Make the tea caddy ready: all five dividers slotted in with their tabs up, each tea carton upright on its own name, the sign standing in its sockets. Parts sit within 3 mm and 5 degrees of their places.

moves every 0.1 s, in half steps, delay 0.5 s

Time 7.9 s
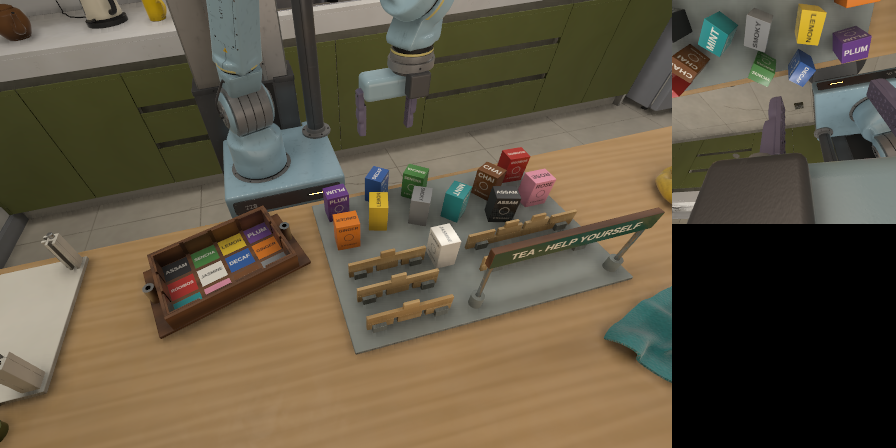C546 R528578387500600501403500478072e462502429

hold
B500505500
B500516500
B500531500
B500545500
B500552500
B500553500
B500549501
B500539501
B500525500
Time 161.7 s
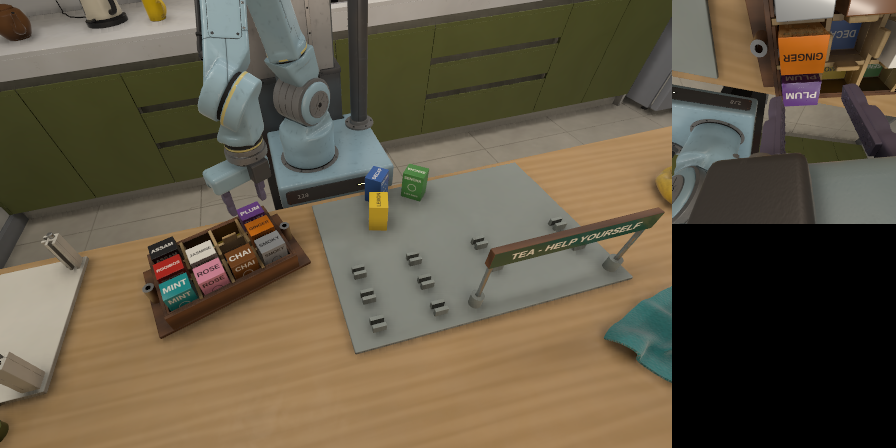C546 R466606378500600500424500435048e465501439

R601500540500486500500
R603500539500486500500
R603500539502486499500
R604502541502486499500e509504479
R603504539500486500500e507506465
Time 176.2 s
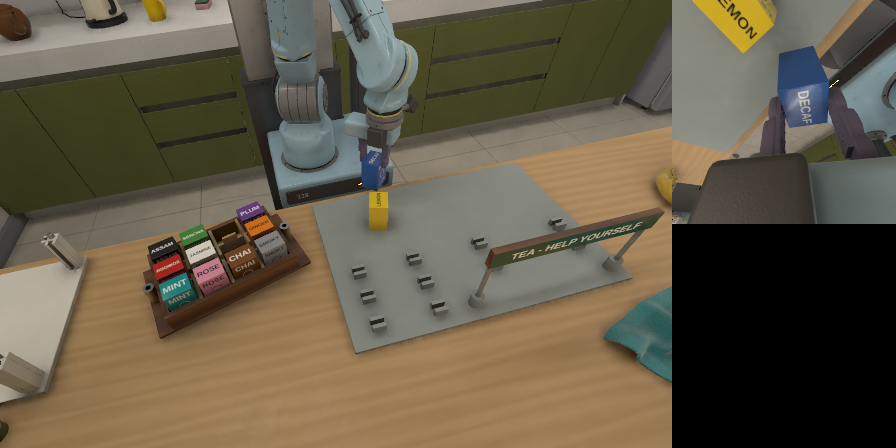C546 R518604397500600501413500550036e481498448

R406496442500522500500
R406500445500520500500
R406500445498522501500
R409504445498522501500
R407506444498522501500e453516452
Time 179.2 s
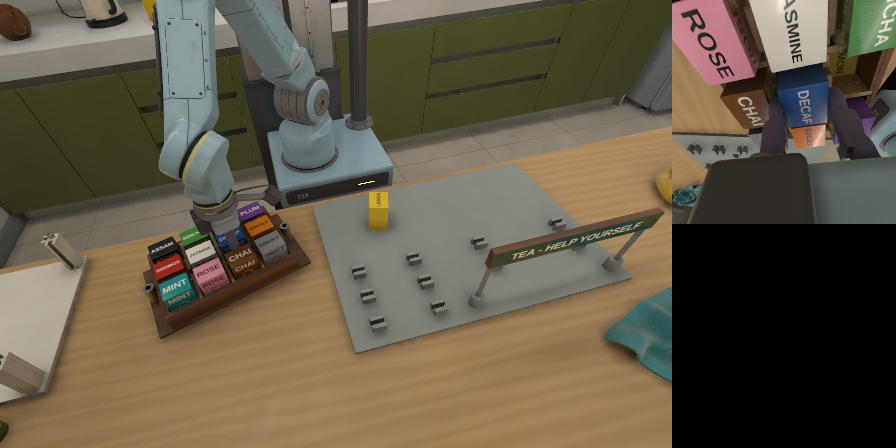C546 R449618356500600502450499586036e453511416

R500500500500500500506
hold
hold
R500496500
R500484500
R506470501
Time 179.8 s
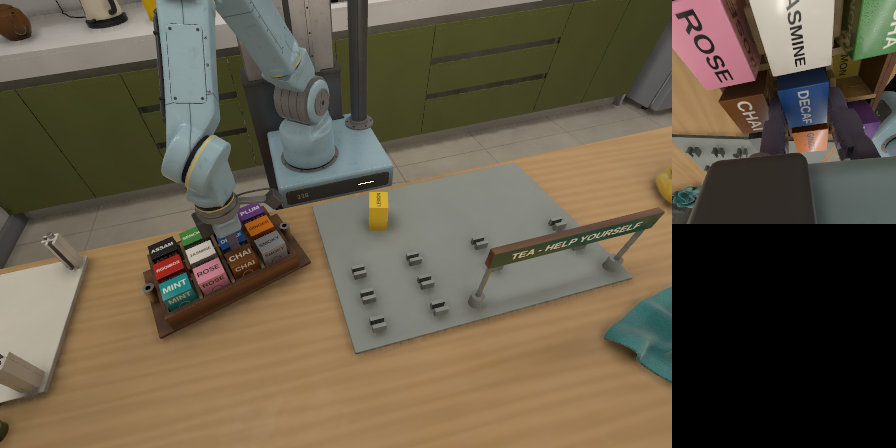C546 R449619356500600502449498586045e453512415

R518456504498498501500
R539454513498492501500
R566460524500480500500
R586472529502470499500e530480535
R597482531500462500500
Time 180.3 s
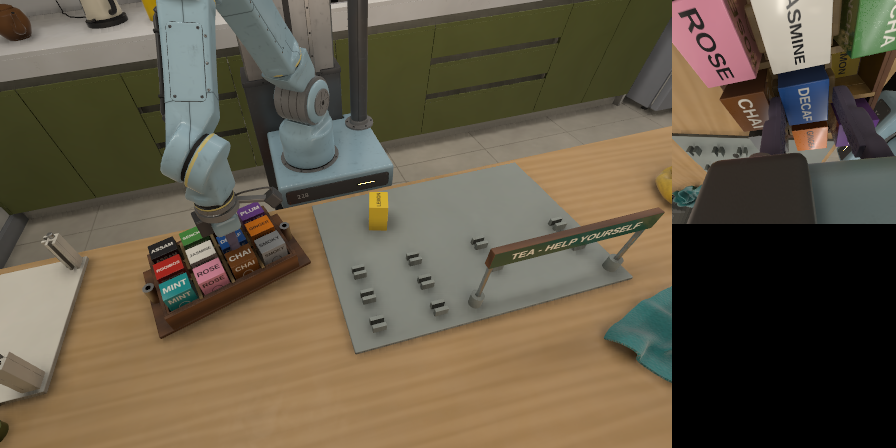C546 R449616356500600502450498586043e454510417

R599490534500460500503
R602494535500458500503
R599498534502458499500
R601500533500458497500
R602502535499460498500
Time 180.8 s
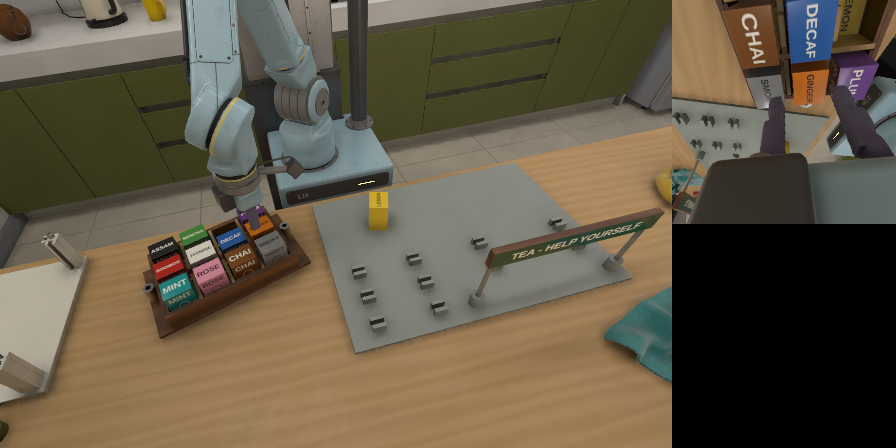C546 R467606362499600501433499574043e463505426

R602502535500460500500
R599506534500460500500
R595510532502460499500e517506483
R588514530502466499500e517508475
R575518525500478500500e520510473
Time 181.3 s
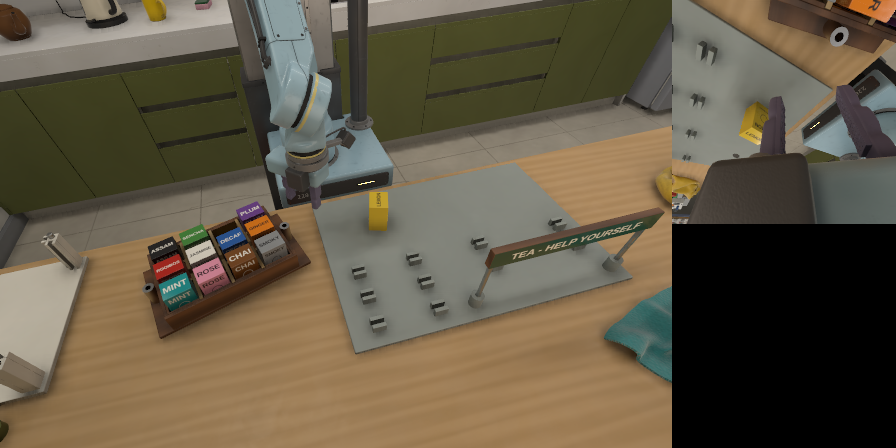C546 R495605372500600500410500543046e472502430

R556522519499486498500
R529524509
R510518503
hold
hold
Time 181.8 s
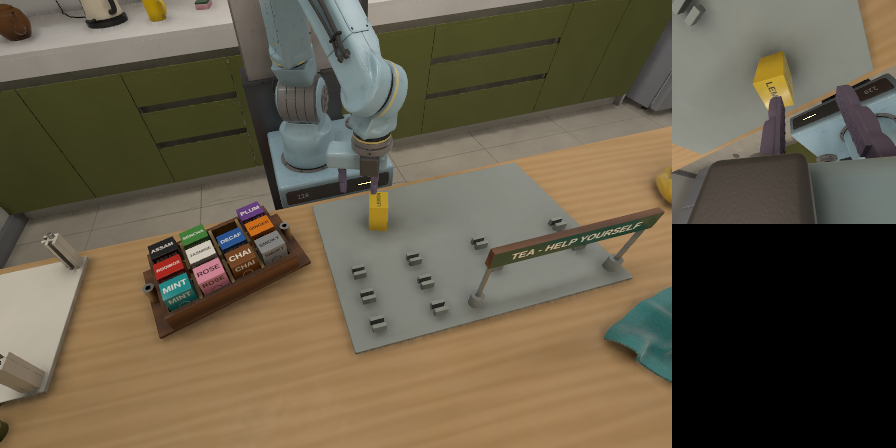C546 R517608379499600501401499514046e478504426

hold
hold
R500508500
R499514498501500502500
R499524498
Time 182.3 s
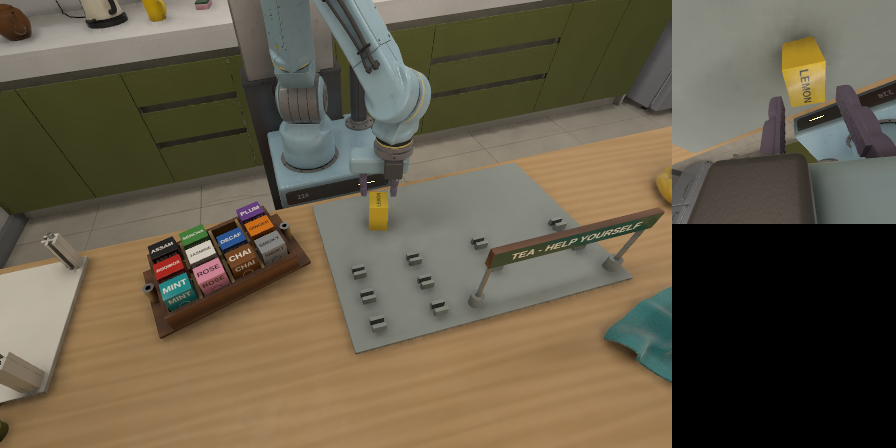C546 R523612381500600501400500510046e480505423

R497528500
R497526500
R497518500
hold
R498502501
hold
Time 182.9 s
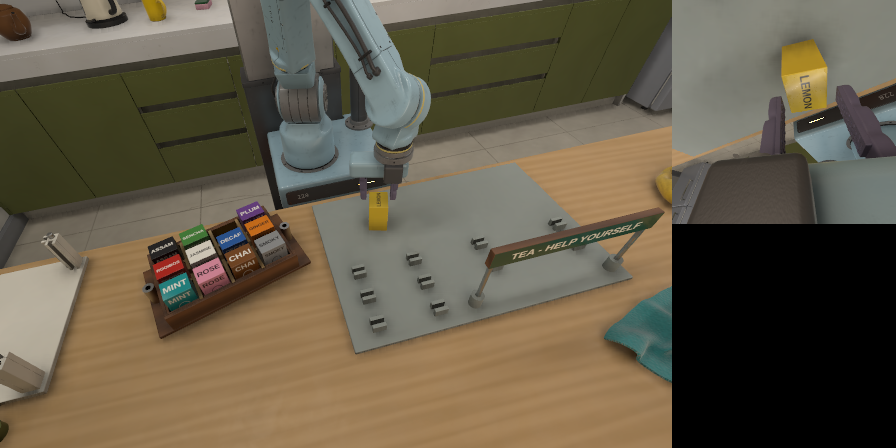C546 R523616381499600501400499510046e480507419

hold
R500500500500500500490
hold
hold
R500500500500500500496
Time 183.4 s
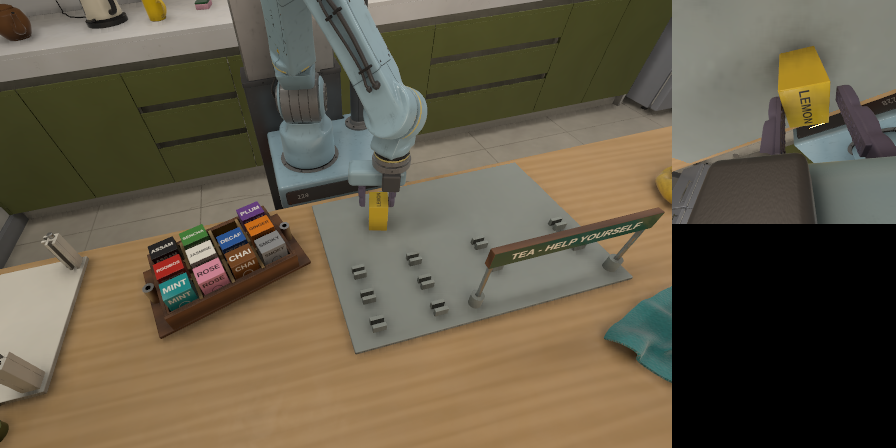C546 R522619381499600501400499510046e481508417

hold
hold
R500498500
R500490500
R500478500
R494460499
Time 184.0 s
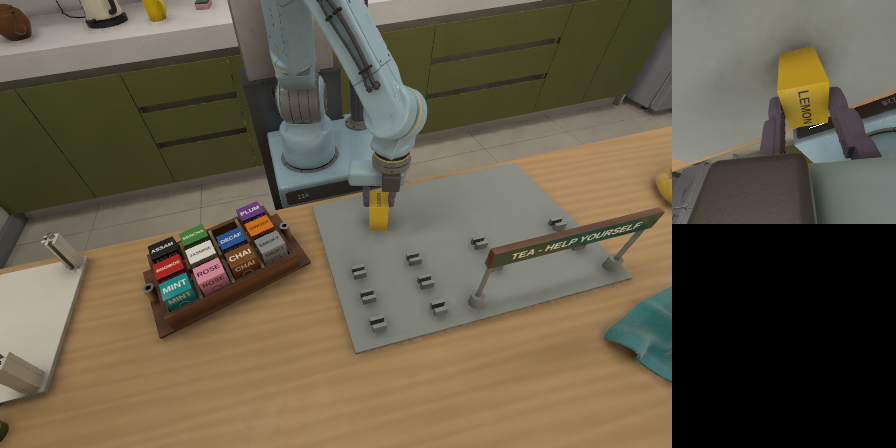C546 R522619381499600501400499510037e481508417

R483444497
R461436494500508500500
R437436489500516500500
R421448486500526500500
R409462484500532500500
R403476482500536500500
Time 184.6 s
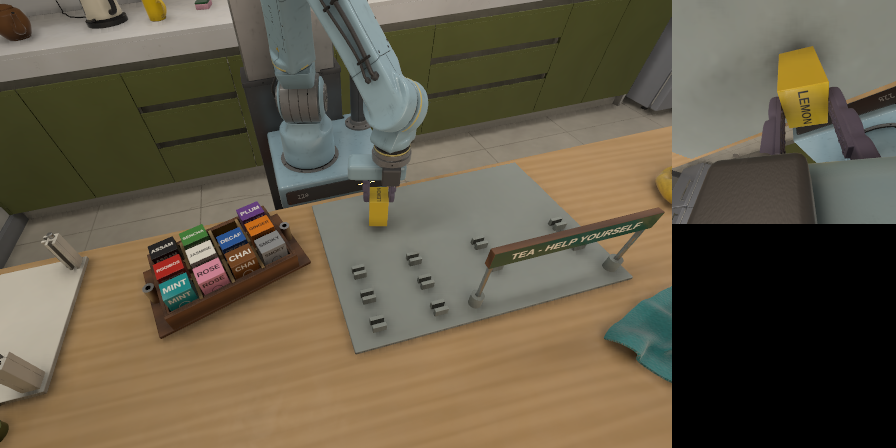C546 R521613381499600501400499510036e479505424

R398484482500538500500
R397492481501538502500
R400496481501538502500
R400500481500538500500
R398500482498538501500
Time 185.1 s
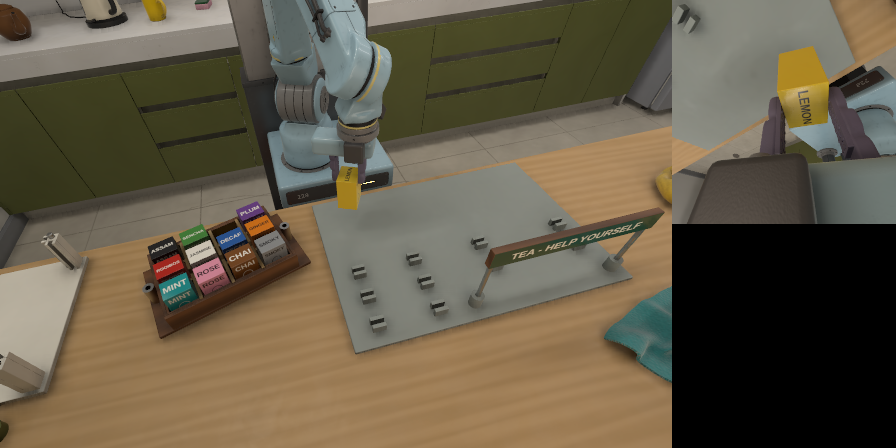C546 R502599378500600501405500530036e475500439

R400500481498538501500
R400500481501538502500e464506484
R401502483501538502500
R404504483500534500500
R423516486500524500500
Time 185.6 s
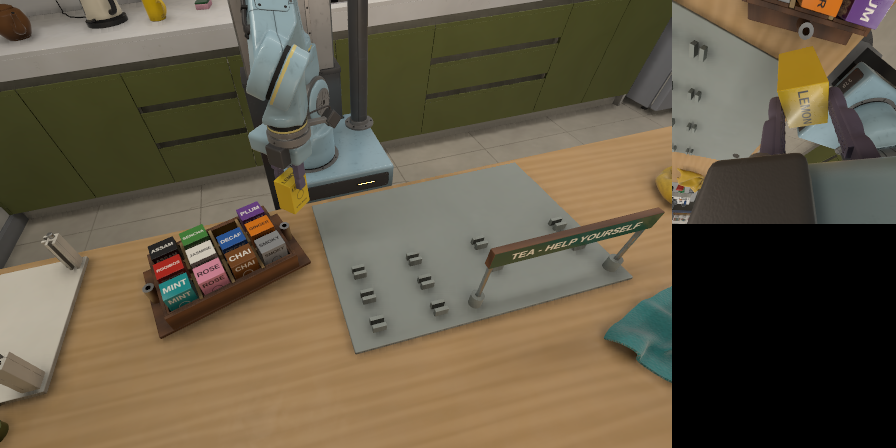C546 R474597373500600501422500562036e469500440

R443530489500512500500
R468532493
R489526498498502501500
hold
R500504500
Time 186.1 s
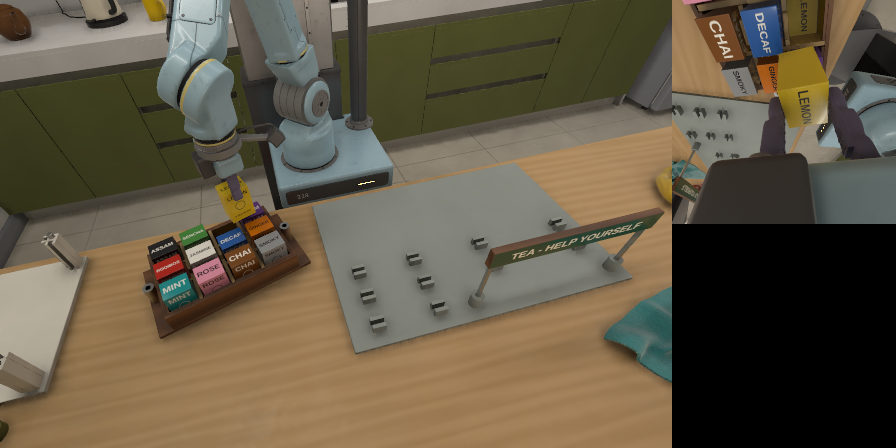C546 R448598368500600501446499584036e460503434

hold
hold
R500504500
R500510500
R502518499
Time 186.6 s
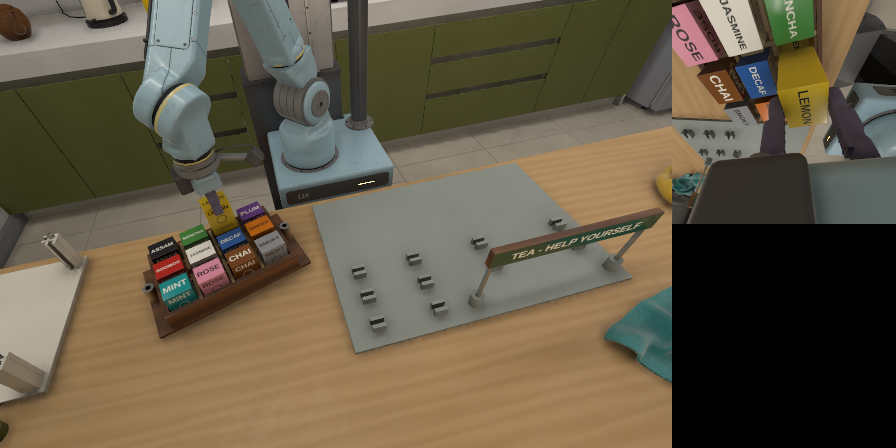C546 R442604367500600501450499586036e457504431

R502524499
R498530501
R497532502
R498532501
R501530502
R501526502
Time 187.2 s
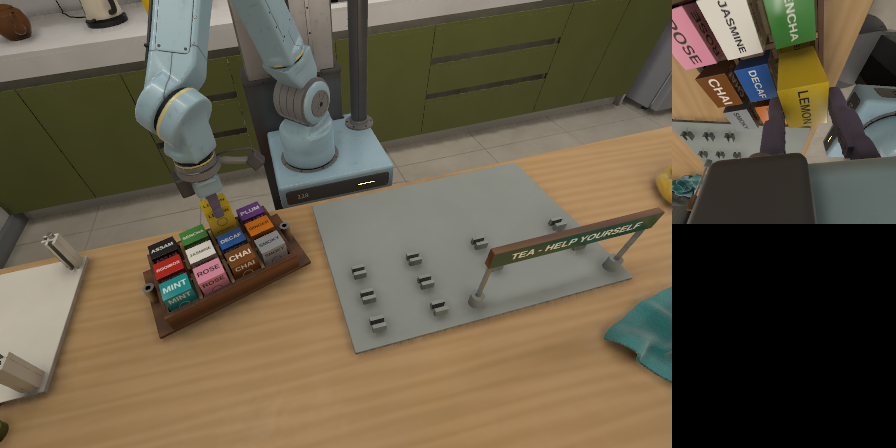C546 R442607367500600501450499586036e456505429

R500522500
R500516497
R500512497
R502506499
hold
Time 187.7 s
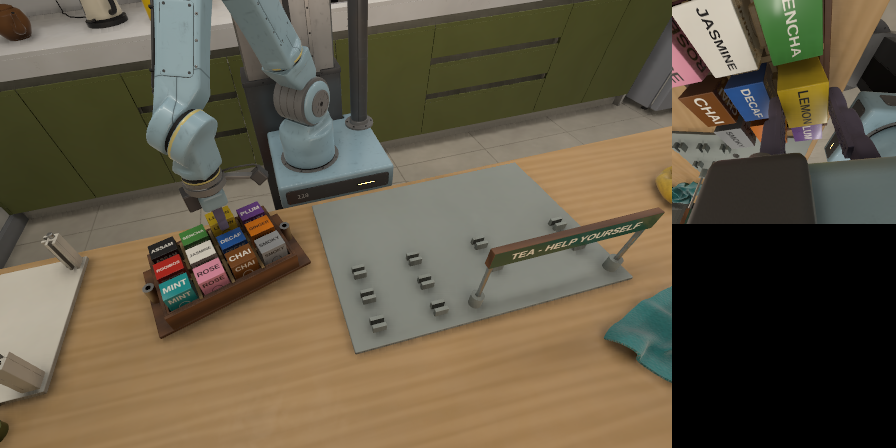C546 R442616367500600501450499586036e453507424

hold
R500502500500500497510
R500502500500500497507
hold
hold
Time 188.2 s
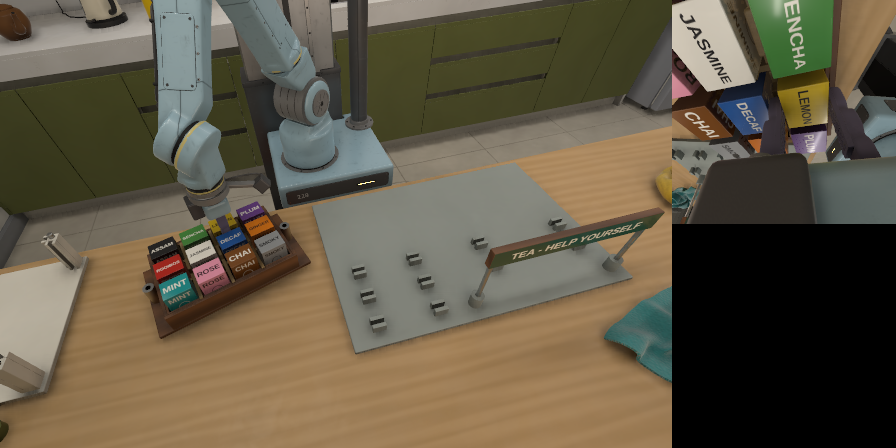C546 R442619367500600501450499586037e453508422

R500492500
R502482499
R503464498
R505446496
R518430497500500500496
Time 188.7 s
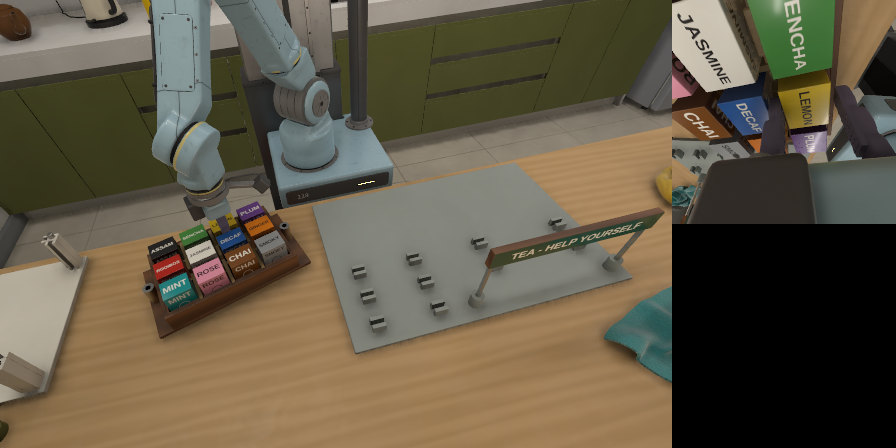C546 R442619367501600501450500586044e452509422

R540418493500502500500
R565424487500502500494e536482533
R583438482500504500500e532488521
R595456481500506500497
R605470478500506500500
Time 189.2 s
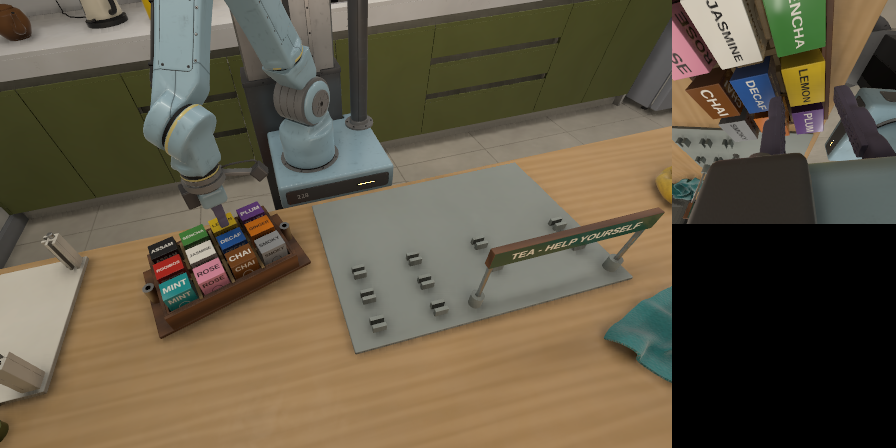C546 R444607366501600501450500586043e457505428

R607484477500506500496
R607492477500506500500
R608496479500506500497
R608500479502508499500
R610500477499508498496
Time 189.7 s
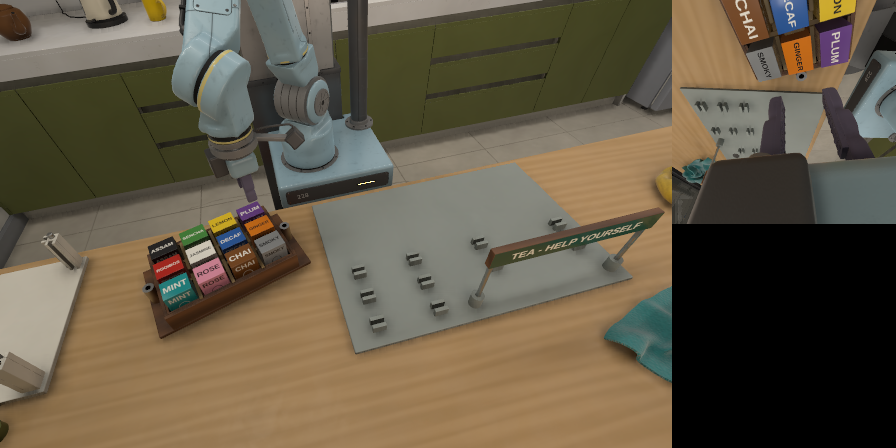C546 R467592362500600501453500589034e466502433

R610500477499506498500
R608500479499506498497e526520454
R607502477500506500500
R607500477500508500500
R610500477499506498500
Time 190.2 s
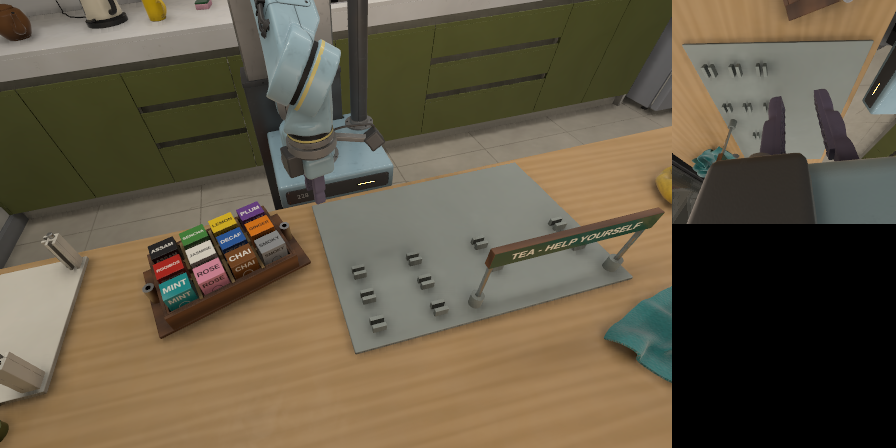C546 R496591355500600501460499591023e473504425

R610500477499506498500
R610500477500508500500
R610500477500508500500
R607500477499506498500
R608500479499506498500e563546457
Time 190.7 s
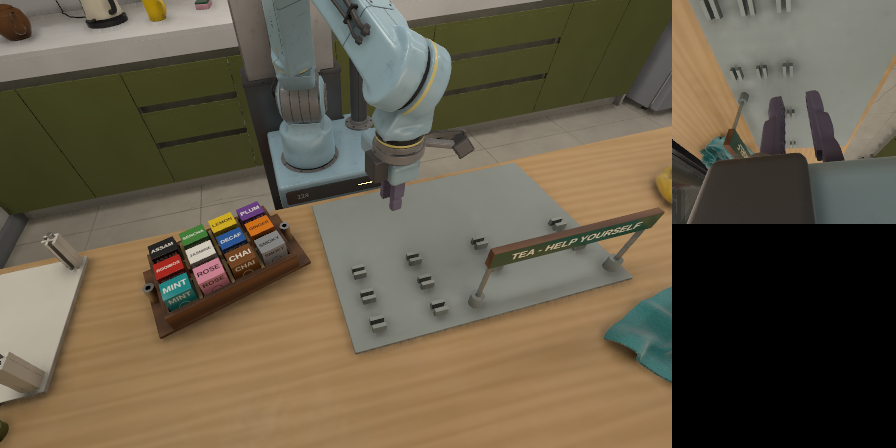C546 R526591349500600501465499594020e483510413

R608502479499506498500
R607502477499506498500
R608502479500506500500
R601502479500506500500
R589504480500504500500
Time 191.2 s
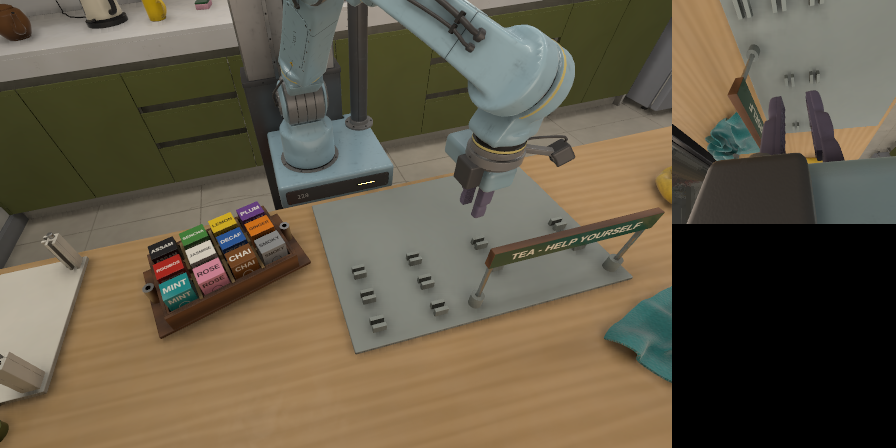C546 R555591343500600501472499596020e500521401

R565506485499502498500
R540510491
R516508495
R505504496
R502502499
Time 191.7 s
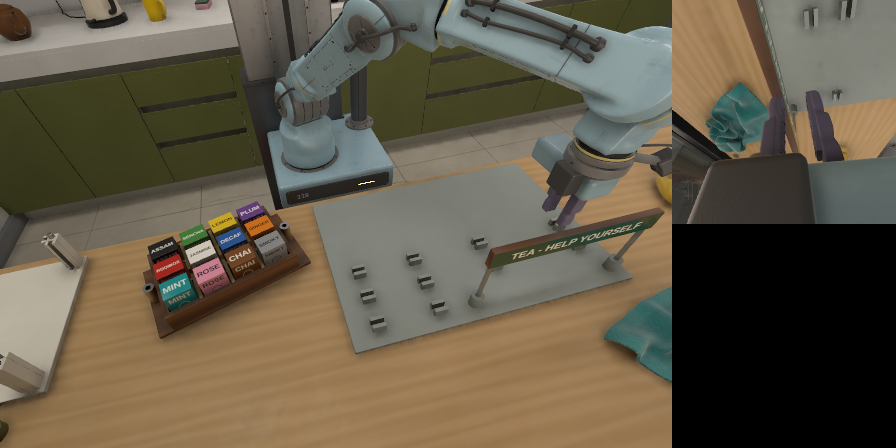C546 R583591338500600501477499597020e523540394

hold
hold
R499506498
R499514498501500502500
R500524500
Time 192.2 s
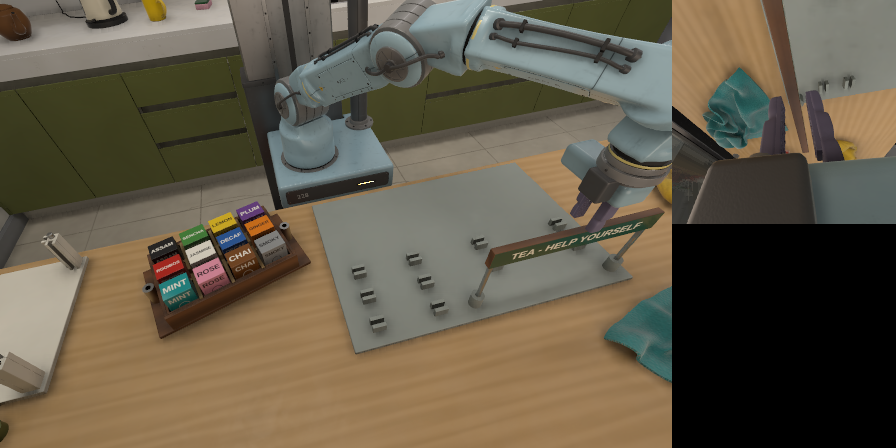C546 R588593337501600501477499597020e529546393

R500530500
R498532501
R500528503
R500522503
R498516501
R500508500
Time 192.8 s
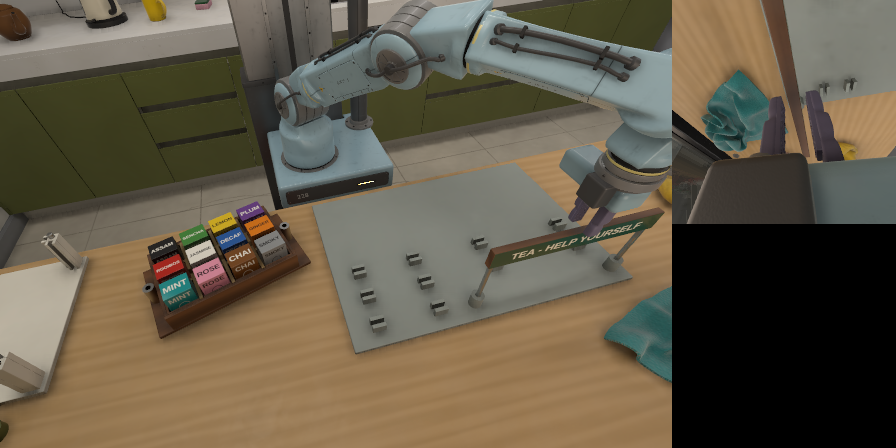C546 R588597337500600501477499597020e529547392

hold
hold
hold
R500500500500500500489
hold
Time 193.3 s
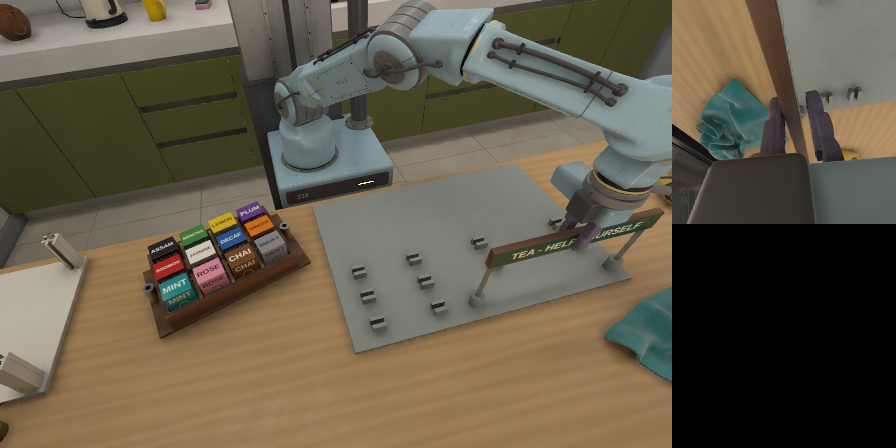C546 R588603337500600501477499597020e528547391

hold
R500500500500500500496
R500498500
R500490500
R500476500
R498452501
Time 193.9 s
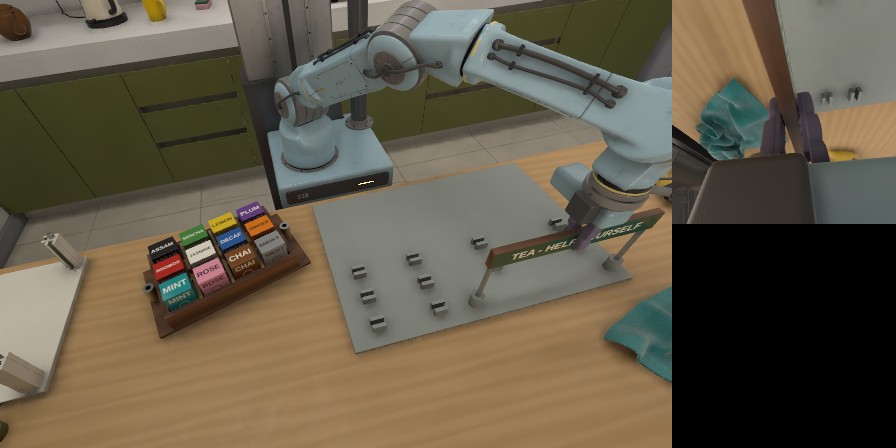C546 R588603337500600501477499597011e528547391

R493434500
R472422503
R449422508e457450512
R424434511500498500500
R409454511500496500500
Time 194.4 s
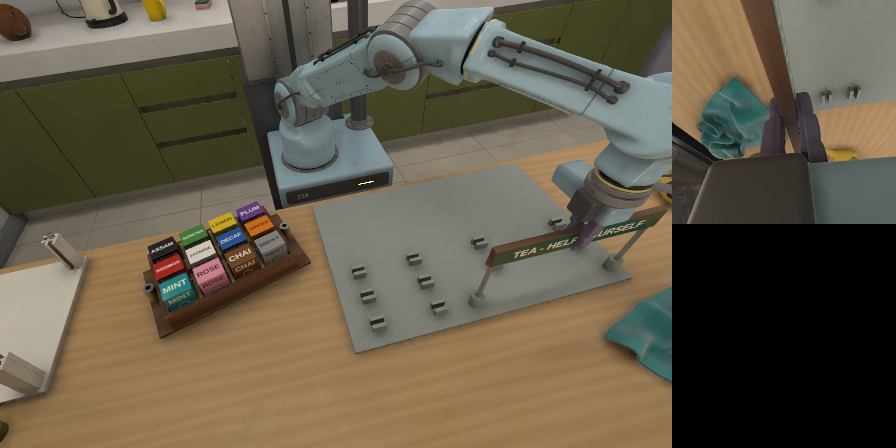C546 R588598337500600501477499597011e528546392

R399470514500494500500
R396480513501494502500
R395488515501494502500
R396494513501492502500
R396496513500492500500
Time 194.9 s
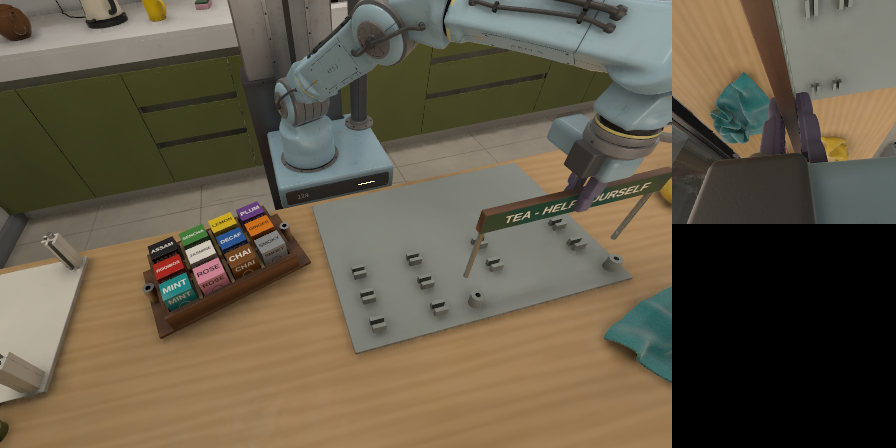C546 R575581338500600501476499597011e515531397

R395498512500494500500e431462535
R393498513501494502500
R393498513501494502500
R396498513500494500500
R393498513500494500500
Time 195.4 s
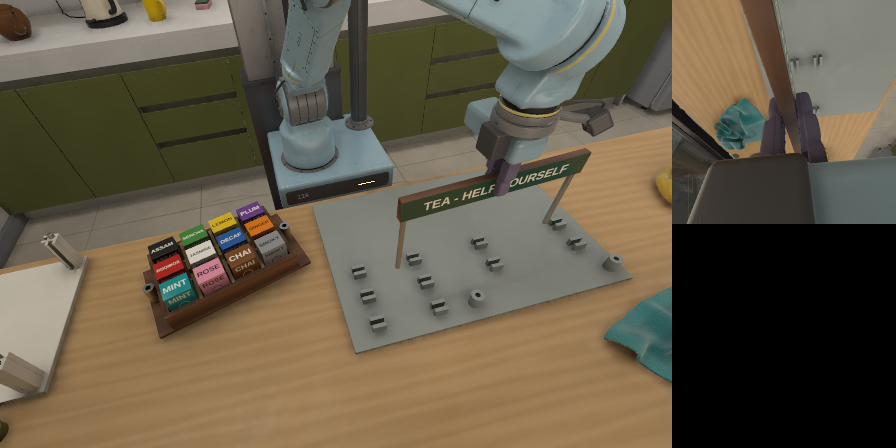C546 R547577342500600501470499595011e495516407

R395500512501494502500
R393500513501494502500
R393498513500494500500
R396498513500494500500
R396500513501492502500
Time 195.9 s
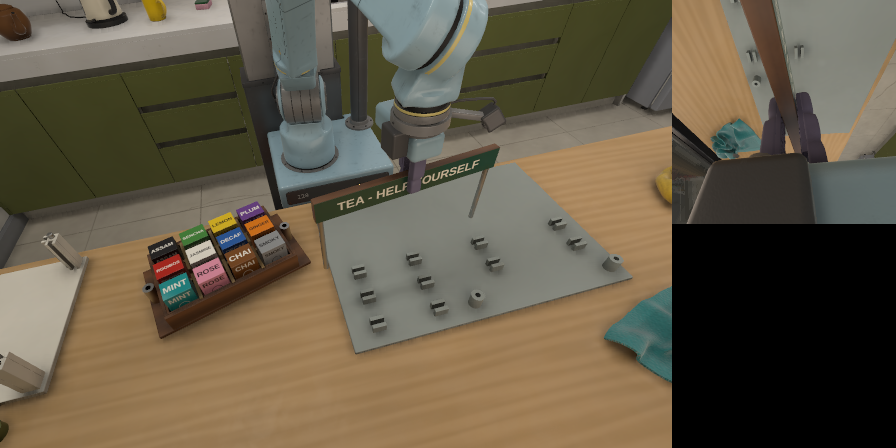C546 R518577346501600501464500593011e480508417

R395500512501492502500
R393500513500494500500e468494521
R393502513500494500500
R393506513500494500500
R395510512501494502500
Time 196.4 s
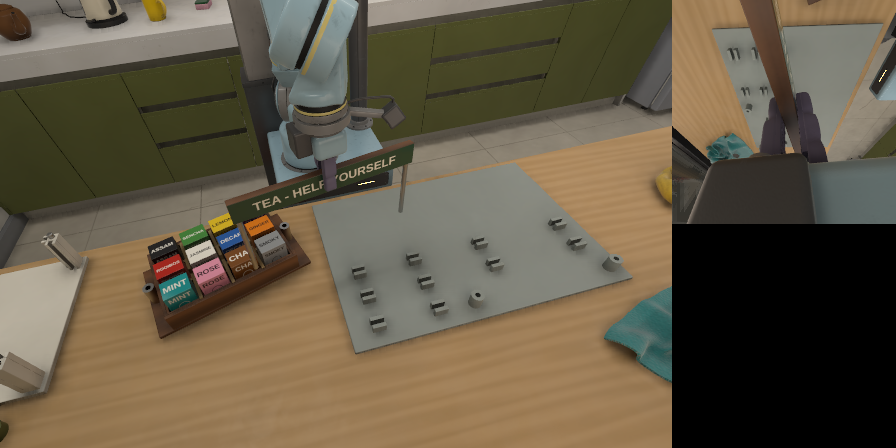C546 R490577349500600501458499591011e472504426

R396518513501496502500
R402528512500496500500
R425542510
R450552506
R478542504
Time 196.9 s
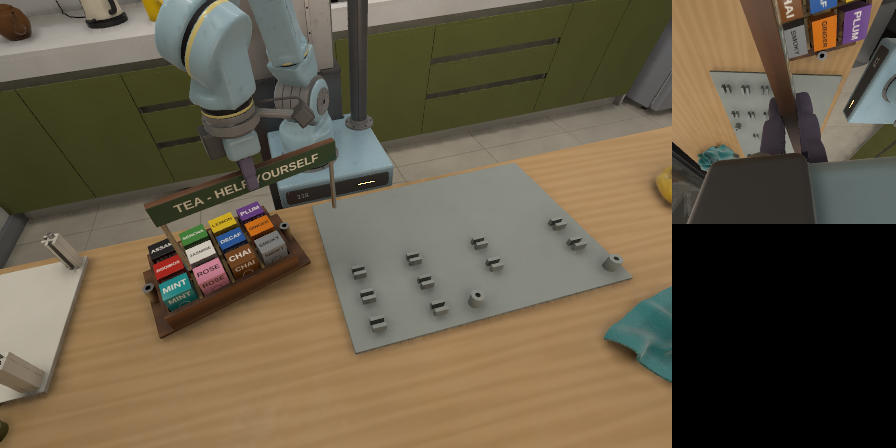C546 R461578353501600501452499588011e464503430

R494528502
R500514500
hold
hold
hold
